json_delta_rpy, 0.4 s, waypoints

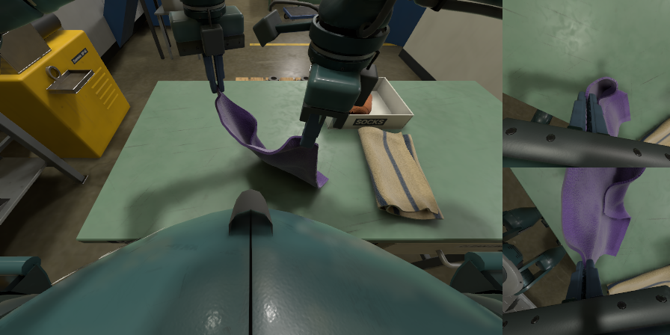R 316 -91 1048, 0 1 -100, 96 -28 0, 3. L 470 70 1045, 1 0 -100, 31 -95 0, 4. Base. Head 0 54. Camera 102 0 1265, 58 0 -81, 0 -100 0

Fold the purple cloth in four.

{"right": {"position": {"x": -3.4, "y": -18.7, "z": 43.9}, "rotation": {"roll": -0.2, "pitch": -0.1, "yaw": 11.4}, "grip": 0.00}, "left": {"position": {"x": -58.7, "y": 25.1, "z": 43.9}, "rotation": {"roll": 0.4, "pitch": 0.9, "yaw": 24.3}, "grip": 0.00}, "base": {"forward": -0.1, "left": 0.5, "turn_left": 0.0}}
